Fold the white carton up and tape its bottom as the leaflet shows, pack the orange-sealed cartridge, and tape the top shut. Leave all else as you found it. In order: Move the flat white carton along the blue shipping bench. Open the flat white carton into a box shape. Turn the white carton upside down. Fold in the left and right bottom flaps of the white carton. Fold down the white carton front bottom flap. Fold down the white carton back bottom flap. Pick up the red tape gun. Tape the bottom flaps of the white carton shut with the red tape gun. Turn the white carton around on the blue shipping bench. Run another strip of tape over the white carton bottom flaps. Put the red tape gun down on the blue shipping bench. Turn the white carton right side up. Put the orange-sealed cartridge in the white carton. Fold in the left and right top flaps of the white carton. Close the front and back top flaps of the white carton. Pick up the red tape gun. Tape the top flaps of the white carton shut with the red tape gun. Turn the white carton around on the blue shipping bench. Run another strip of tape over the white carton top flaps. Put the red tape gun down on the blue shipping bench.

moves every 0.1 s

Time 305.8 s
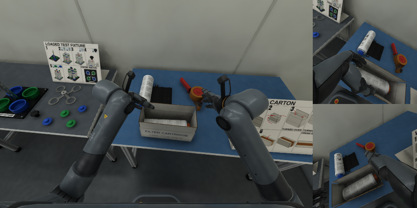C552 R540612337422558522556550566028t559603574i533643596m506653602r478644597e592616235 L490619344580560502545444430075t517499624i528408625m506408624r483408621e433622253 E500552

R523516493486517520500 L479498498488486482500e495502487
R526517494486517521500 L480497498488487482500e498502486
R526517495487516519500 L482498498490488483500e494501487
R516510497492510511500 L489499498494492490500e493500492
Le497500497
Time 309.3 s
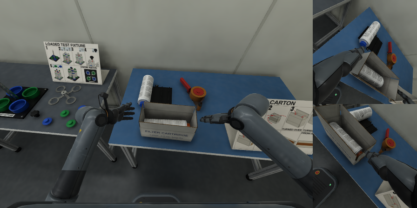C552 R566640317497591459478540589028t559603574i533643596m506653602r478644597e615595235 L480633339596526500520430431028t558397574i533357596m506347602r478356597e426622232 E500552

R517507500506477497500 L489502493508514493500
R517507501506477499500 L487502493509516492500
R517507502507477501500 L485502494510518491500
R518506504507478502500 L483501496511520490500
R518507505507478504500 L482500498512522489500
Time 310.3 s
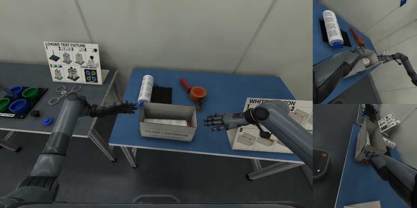C552 R584648324508599490413512548028t559603574i533643596m506653602r478644597e620587233 L461635336575505434437474427028t558397574i533357596m506347602r478356597e416615258 E500552

R509507513507479506500 L488505512513524488500e504471564
R500505511505484505500 L498504510510518491500e504472552
R489504509503490503500 L507502506507512495500e506480534
R480502505501495501500 L517501500504506498500e508494514
R475500502 L524501498e507504499
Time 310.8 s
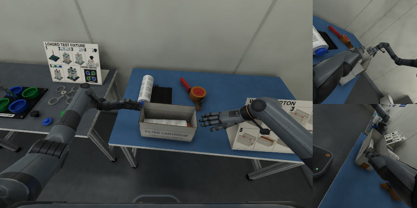C552 R579651329503600498404504528028t559603574i533643596m506653602r478644597e618590240 L464637339557507418418492443028t558397574i533357596m506347602r478356597e419605281 E500552

R475501502 L525502497
R478503502 L522503497
R479507502 L522507497
R481511502m500503496 L522511497
R483515502m500504495 L519515497
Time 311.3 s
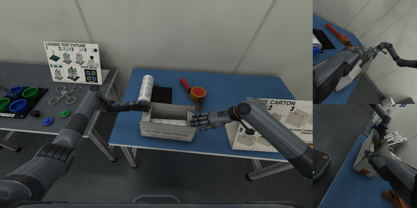C552 R568654331503600499404503528027t559603574i533643596m506651603r478644597e616594243 L475640338558508419419492442028t558397574i533357596m506347602r478355596e423608279 E500552

R487516501m500504495 L515516497
R492511500m500502498 L508511498r500501502
R496505500
Rm500501500
Lr500503503
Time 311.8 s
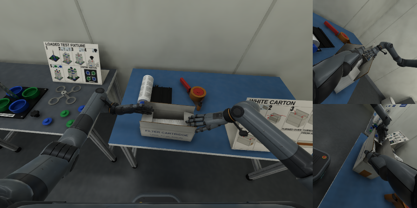C552 R565658331502600499404503528029t559603574i533643596m506655599r478644597e614597244 L478644337557508418419493442028t558397574i533357596m506347602r478355597e426608281 E500552

Rt499501500m500499501 Lr501504504
Rm500498502 L499499500r500503503
R500502500 L494489501r500500499
R500504500t497501500 L490478501r500499498
R499504499t499500500m500497503 L491473501r500498497
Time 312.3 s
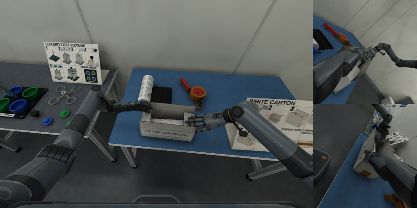C552 R565658331502600499404502528029t558603574i533643596m506655598r478644597e614597244 L475637337557508418418492443028t558397574i533357596m506347602r478357598e424608279 E500552

R499503499t499500500m500497504 L498473501
R500503500m500497504 L519478499499501499500r500498499
Rt498501500m500497504 L539485497499501498500
Rm500496504 L550493495499500497500
R501502499m500496504 L553500494r500501500
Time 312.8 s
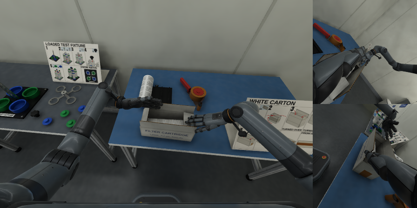C552 R565659331502600499404502528029t559603574i533643596m506654600r478644597e613597244 L491629336556505418418494443028t558397574i533357596m506347602r478355597e426611276 E500552

Rm500496505 L552502494
Rm500496505 L553502494500500499500
Rt497501500 L553502494500499498500r500501500e517501504
Rm500495505 L549503495r500501500e509496508
L529502497r500501500e503496507
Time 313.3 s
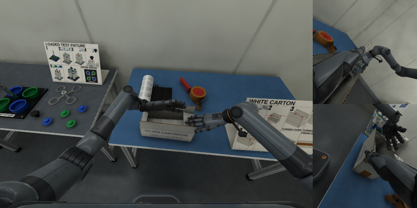C552 R565659331502600499404502528028t558603574i533643596m506654600r478644597e613597244 L519630332556504417418496444028t558397574i533357596m506347602r479361603e436613277 E500552

Rm500495505 Lr500496495e500499502
hold
Rm500495506 Lr499494493
L500500501500500500500
hold
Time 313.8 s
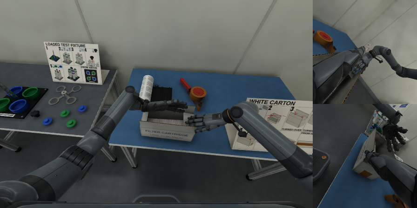C552 R565659331502600499404502528028t558603574i533643596m506653601r478644597e613597244 L520630332557504418418496443028t558397574i533357596m506347602r478358600e437612278 E500552

L500500500
L499503501r500501500
L498508504500501500500e499494509
L500511505e500491514
R502503500 L503512504500501500500r499495494e504494510
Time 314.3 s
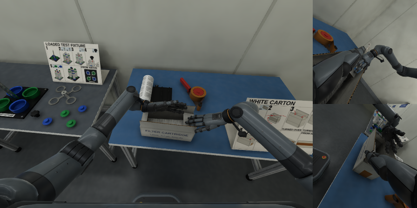C552 R565659331502600499404502528028t558603574i533643596m506653602r478644597e613597244 L520634334556504417417496444028t558397574i533357596m506347602r479362604e437610281 E500552

R502504500499501498500 L507512501
R502504500 L509511499
L509511499
R502504501499501499500 L508513499r500501500
L507515499500500499500
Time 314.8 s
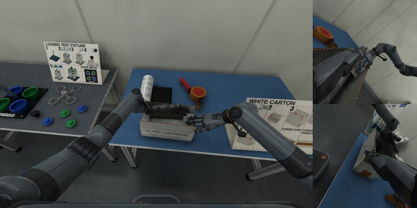C552 R565659331502600499404502528028t558603574i533643596m506653602r478644597e613597244 L524640333555504417417496445028t558397574i533357596m506347602r479360602e442609284 E500552

R502504501 L505516500r500497496
L502516501499499498500
L501516501499499496500
Rm500496504 L501514501
L500508501
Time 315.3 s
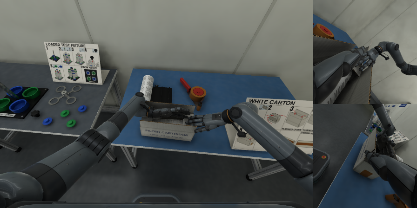C552 R565660332502600499404502529027t558603574i533643596m506652602r478644597e613598245 L526646334556502417417500444028t558397574i533357596m506347602r479359601e450605289 E500552

R501503501 Lr500496495
L499505500498500499500
R502503501 L500505500r500496495
L500506500r500501500
hold
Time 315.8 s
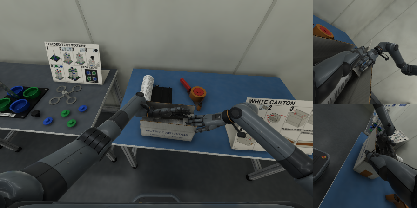C552 R565660332502600499404502529027t557603574i533643596m506652602r478644597e613598245 L526646335556502417417501444028t558397574i533357596m506347602r479360602e452604291 E500552

R504495502t499500500m500497503 L500506499
R511476501 Lr499495494
R513462500500502499500m500499502
R508463498501504501500t501500500m500502498 Lr499494492
R500474493501508503500t502500500m500503497 Lr499495493
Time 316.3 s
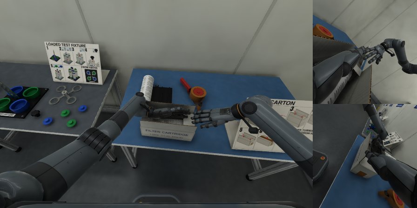C552 R569645330502600501406501534027t557604574i533643596m506651604r478644597e618592241 L526646334555502417417501445028t558397574i533357596m506347602r479359601e452604291 E500552

R489487488503513504500 Lr499495493
R479500484505518505500 Lr499495493
R471506482506520507500t501500500e484515455 Lr499496492
R467508481507521508500
R466510482507522507500 Lr500500498
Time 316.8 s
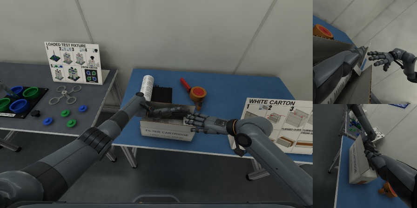C552 R555645320492599513425486564028t560603574i533643596m506653602r478644597e612597220 L526646334555502417417501445028t558397574i533357596m506347602r478356595e452603291 E500552

R464510484507522507500 Lr500498496
R462509486507521507500 Lr500498496
R463509488506520507500t498501500 L500506499r500498497
R467509491505517506500
R475510494505514504500
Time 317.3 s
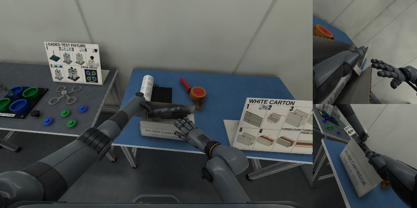C552 R535648313486595528456469584028t559603574i533643596m506653602r478644597e580609196 L526646334555502417417501445028t558397574i533357596m506347602r478354593e452604291 E500552

R483512497503509502500t500500501 Lr500499500
R490514499502505501500 Lr500500501
R496516500501503501500 L501507500
R500516500t501500500 Lr500501502
R502516501t499501500 Lr500501502
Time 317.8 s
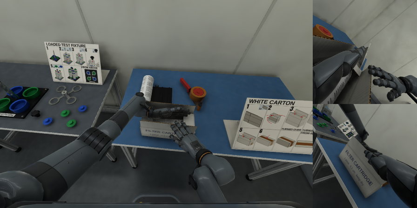C552 R531655311487594533464465586030t560602574i533643596m506656598r478644597e566608190 L526646334556502417417501444028t558397574i533357596m506347602r478354593e452603291 E500552

R502516501 Lr500501502
Rt500500499 Lr500501502
R501509500t499500500m500496505 Lr500501502
Rm500495506 Lr500501503
Rm500494507 Lr500502503
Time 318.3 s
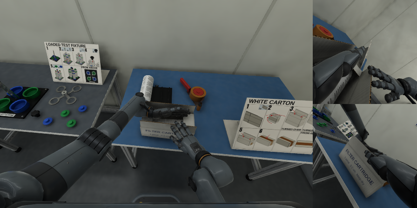C552 R531656312487593535464463585031t558603574i533643596m506658594r478647593e566608190 L526646335556502417417501444028t558397574i533357596m506347602r478354595e452604291 E500552

R501507502m500491511 Lr500503504
R502507507m500490512r500497505
R503508512m500490513r500496505
R504509515m500490512r501495506e501511515 Lr500501501
R504510516r501496505e500512516
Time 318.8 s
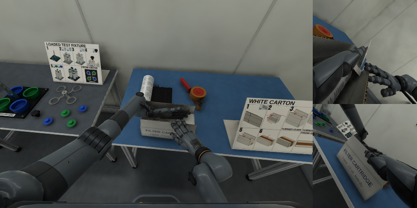C552 R531656316486592536464462585029t558603574i533642597m506656598r478645596e566610193 L526646334555502416416502445028t558397574i533357596m506347602r478356598e452603291 E500552

R504511517m500490511r501495505e501512518 L500506501
R504511516m500490511r501496505e501510518 L501505502
R504511516m500490511e500510517 L500504504
R504511515e499509516 L499503505
R503510510i500502498m500491510
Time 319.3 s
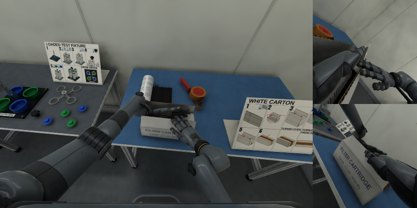C552 R532658323486593535463462585028t558603574i533642597m506652602r478642599e567615200 L526646335555501417417501445028t558397574i533357596m506347602r478357599e452603291 E500552

Lr500500499
Rr500498502 Lr500499499
Rm500492508 Lr500499498
Ri500501499 L498502504r500498498
Ri500499500 L495493505499499502500
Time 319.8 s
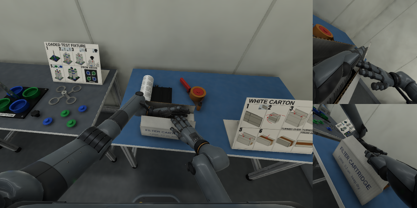C552 R532658323486593535463463585029t558603574i534644595m506652602r478642600e567615200 L525645335555501416416500445028t558397574i533357596m506347602r478356597e451603291 E500552

Ri500499500r500499500 L491482505499499503500
R502507500m500493507 L487473503499499503500
R502507499r500501499 L486467502500499503500
R502507501i500501500m500494506r500503497 L483465503500500504500e469502492
R503508502r500503497 L481466505501500505500
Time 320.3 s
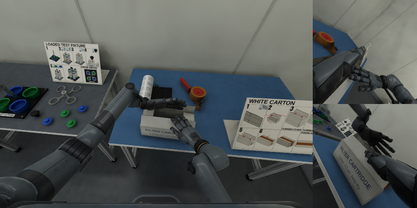C552 R532659323486593534463463585029t558603574i534645594m506652602r478643599e567615201 L517628336555506417417494444028t558397574i533357596m506347602r478355597e436609284 E500552

R502508502i500499502 L482472505505498506500
R502507502i500499501 L484482504509495507500
L486494502514493509500
Ri500499501 L488503501519492512500
Ri500497503 L489508501521491513500
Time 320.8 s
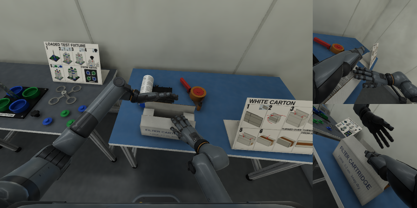C552 R532659324486593534463463585029t558603574i534645594m506652602r478644597e567615201 L509624337561537430426495433028t558397574i533357596m506347602r478355597e421608277 E500552

L489511502521491513500
Ri499496504 L490512503521491513500
L490513504522491513500
L489514504522491513500
Ri500496504 L489514505521491513500
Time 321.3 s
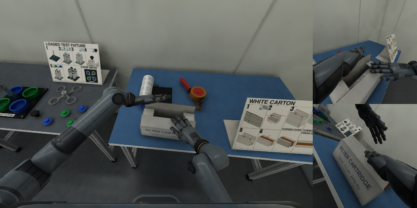C552 R532659324486593535463463585028t558603574i533644594m506652602r478644597e567615201 L503632340557574464439509422028t558397574i533357596m506347602r478355597e409608267 E500552

L489515507521491513500
Ri499496505m500495506 L488516508522491513500
Ri499494507 L488516509522491513500
L488517510522491513500
Ri499496506m500495506 L487518511522491514500
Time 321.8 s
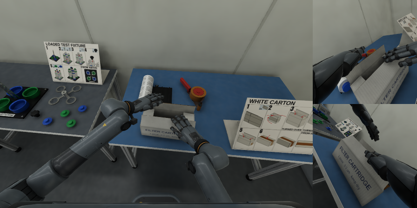C552 R532659324486593535463462585028t558603574i533643596m506652602r478644597e567615201 L495640346539592508448529419028t558397574i533357596m506347602r478355597e408612254 E500552

Ri499495506 L487519512521491513500
Ri499496505m500496505 L488523511518492512500
Ri500497504m500494507 L490528509514494510500
Rm500493508 L494531506508497505500
Ri500497503m500491509 L498530503
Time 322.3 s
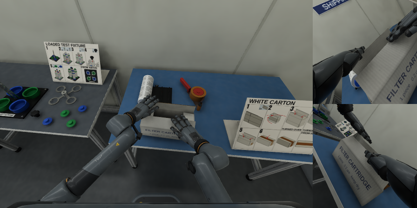C552 R532659324486593535463462585029t558603574i533643597m506653601r478644597e567615201 L489653351522591535451541423028t558397574i533357596m506347602r478355597e418619242 E500552

Ri500497503 L500524502
L501518501
Rm500496504 L500514500m500501501
Ri500496504m500497503 Lm500502502
Rm500497503 Lm500503503
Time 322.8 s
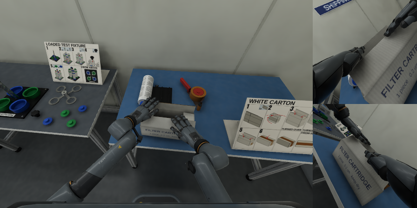C552 R532659324486593534463463585029t558603574i533643596m506652602r478644597e567616201 L490658352524590538452544424031t558397574i534353590m506345599r478354595e421621240 E500552

Lm500503503r500502502
L499508498i499505507m500503503
Rm500497503 L499509493i499506508m500503503r500502503
L498509487
Ri499495506 L498510483i499508510m500503504r500503503
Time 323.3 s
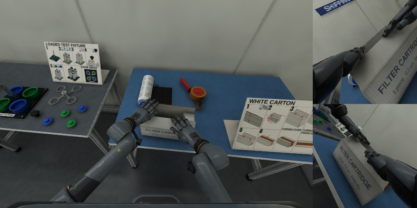C552 R532659324486593534463463585029t558603574i533644595m506652602r478644597e567616201 L489658348524590538452545424031t558397574i534353591m506346600r478353594e420621237 E500552

Ri499494506m500496504 L498512482i499509510m500503504
L498514482i499509511r501504504
L498516483i499509508m500504505
Ri499494507m500496505 L498518483i499507506
L498518485i499506506m500505506
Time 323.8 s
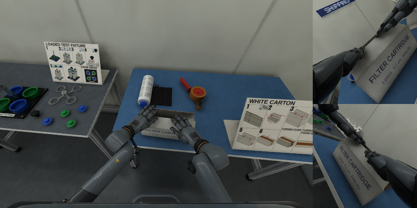C552 R532659324486593534463463585028t558603574i533643595m506652602r478644597e567616201 L488661340524589538452545424029t558397574i533359597m506345598r478355595e420620228 E500552

Ri499493507m500496504 L499515491m500506507r501504505
Ri499494507m500498503 Lm500506507
Lm500506508r501504505
Ri499494506 Lm500507508
Rm500498503 Lm500507508r501504505
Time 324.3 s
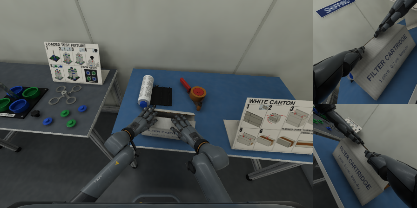C552 R532659324486593534463463585028t558603574i533642597m506654601r478644597e567616201 L488662339524589538453545424027t558397574i533360599m506346600r478356597e421620227 E500552

R502507502m500497503 L499513497i500503503m500505506
R502509503m500496504 L499518494m500506506
R503512505i499494506m500495505 L499522492
R503514506i499495506m500497503 L499525492495500503500i500503504r501505505
R503515507 L499526493m500507507
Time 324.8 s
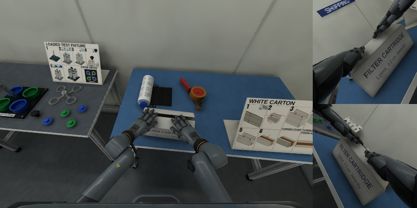C552 R532662326486593535463463585027t558603574i533641599m506652602r478644597e567616203 L488665337524589539453546424030t558397574i534355593m506346600r478355596e422620225 E500552

R503517508m500498502 L499526494m500507508r501505506
R502519509i500497503 L499525496m500507508
R502520508m500498502 L499522497i499509511
R502517505 L499517498i499508509
R502517502i500498502 L499514499t499500500i499507507r500503504
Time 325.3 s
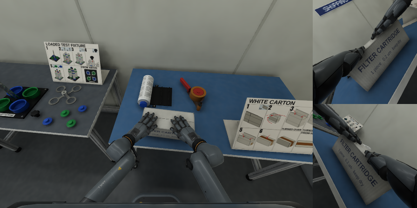C552 R533669329486593535463463585028t558603574i533642597m506653601r478644597e568618207 L488671336523589539453545424028t557397574i533357597m506347602r478356598e424621223 E500552

R502517502 L499514500i499508507r500503503
R502514502 L499514500i499507506m500506507r501505505
Rm500497504 Lt502500500i499506506r501504503
Rr500498503 Lt503501500i499506506m500506506
Rt501500500i499494507m500496505 Lt501500500m500507507r500503502
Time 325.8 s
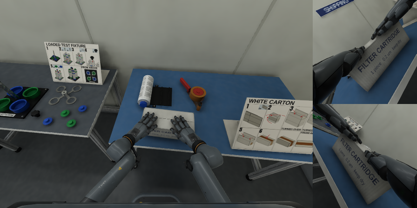C552 R533670329485592537464460584031t558603574i534645594m506655598r478646594e568618207 L488671336524589540453546425027t558397574i533358597m506347602r478357598e425621223 E500552

Rm500495507r500497504 Lr500503502
Rt499501500i499493508m500494507r500496504 Li499506507m500506505r500503501
Rt499501500r501496505 Li499505506
Ri499492509m500493508 Lt500500501i499506507
Rt501500500r501496505 Li499506507m500507507r501504503
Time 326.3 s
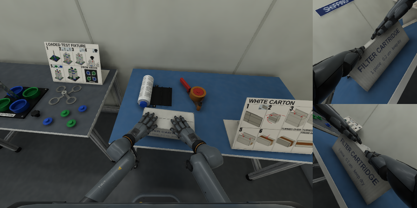C552 R533670329485592537464460584029t558603574i533644595m506655599r478646596e568618207 L488671336524589539453546425028t558397574i533357596m506347601r478357596e425621224 E500552

Rt501500500i499492509m500493508r500497503 Lr500501500
Lt501501500i499506506
Rt501500500i499492509r500497503 Lt501500500i499505505m500507508r500499500
Rt499500500r501496504 Lr500499500
Rt499500500i499492508r501496505 Li499506506
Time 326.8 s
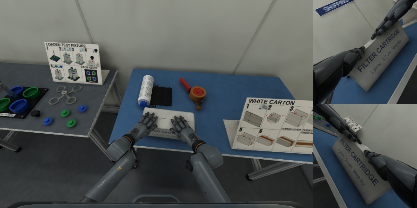C552 R533669329485592537464460584030t560602574i533643596m506654600r478645596e568618207 L488671336524589539453546424028t558397574i533357596m506347601r478355595e424621224 E500552

Rt497501500m500493507 Lm500506507r501504505
Rt495502500i499492508
Rt498501500m500492508 Lr500503504
Lm500507507r501503504
Li499506507r501504505
Ri499492508
hold
Rm500492508
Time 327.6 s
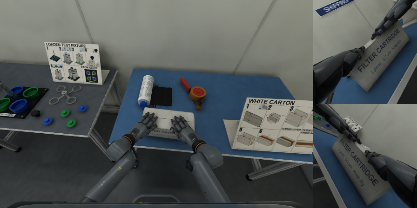C552 R533669329485592537464460584028t558603574i533642596m506653601r478644597e568618207 L488671336524589539453546425028t558397574i533357597m506347602r478356597e425621224 E500552

Rr500497503 Li499506506
Rm500492509
hold
Rr500496503
Li499506506
Lm500506507
Rr500498503 Lr501503504
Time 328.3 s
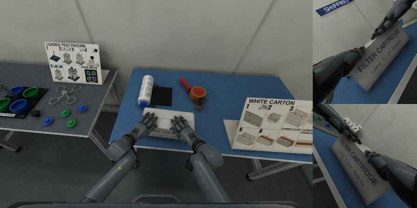C552 R533669329485592537464460584028t558603574i533642596m506653601r478643597e568618207 L488671336524589539453546425028t558397574i533357596m506347601r478356597e425621224 E500552

Rr500498502
Rr500498503
Rr501496504 Lm500505506
R502505501i499493508r500497504 L499505500r501504504
R502493501r501496505 L499493500m500507507
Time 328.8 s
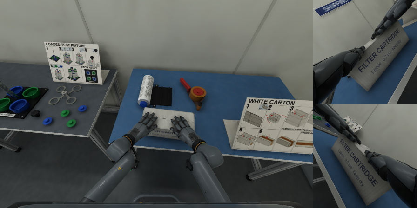C552 R533668329485592536463461585026t558603574i533641599m506652603r478642599e568618207 L488670335523590538453545424027t558397574i533359598m506348603r478357599e424621223 E500552

R502483501 L499482501i499506506m500509509
R501476501i499494506m500493506r500501500 L500474501i499504505m500503503
R501474500i500498502m500496503r500503496 L500471500m500501500r500497497
R501472500i500500499m500498501 L500470500t499500500m500498497r500496496
R500472501i500502498m500501499r500502497 L500471501i500496495m500495495
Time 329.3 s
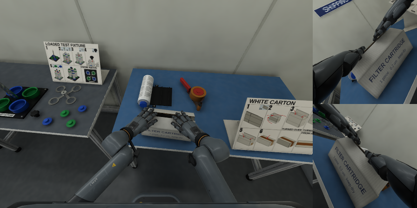C552 R533654328487594532463465586021t558603574i532636604m506645609r478641601e568618206 L487655335522591535452541423023t558397574i533364604m506352606r478356598e418619224 E500552

R500472501i501504495m500504496e498501502 L500471501m500495495
R500471501i501506494m500506494r500503496e498501503 L500470500i501495494m500496496
R499471500m500506494 L500470500i500497496
R499471500 L500470500i500498498
R500472501i500501499 L500471500
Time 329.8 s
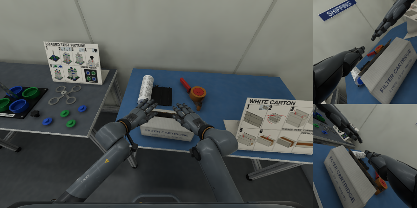C552 R533638328487594532463466587027t558603574i533642597m506653602r478641601e568618207 L487639334521591535452541423028t557397574i533358596m506347601r478356597e414617227 E500552

R500479501 L500478501
R500491500
L500499500
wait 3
Lt501500500
Lt513510505i499505506m500503503r500501500
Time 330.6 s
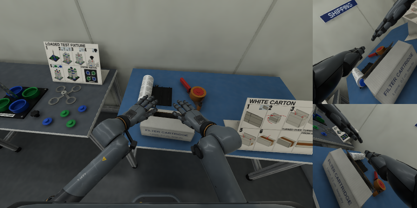C552 R533634328487594531463466587028t558603574i533643597m506653602r478641601e568619208 L487635334521591535451541423028t558397574i533358597m506347602r478356597e413617229 E500552

Lt523535522i498513514m500511510r501506506
Lt512565540i497528523m500527519r502516514
Lt476587545i497530521m500538519r503524518
Lt441585529m500531513r503528517
Lt449553512i499512505r502521510
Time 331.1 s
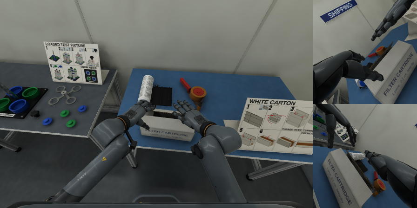C552 R533634328487594531463466587028t558603574i533643597m506653602r478641601e568619208 L487635334521591535451541423089t540494625i529391622m506387624r481384618e413617229 E500552

Lt470530498m500509501r501513505
Lt487512497i500502501
R500499501 L499499500t492501500i499505502m500505500r500504501
R500490508 L484492505496500497500t495492501i499513502m500508500r501508500
R500478517501502500500e502508524 L466483511490499493500t498486501i498516501m500512500r501512500
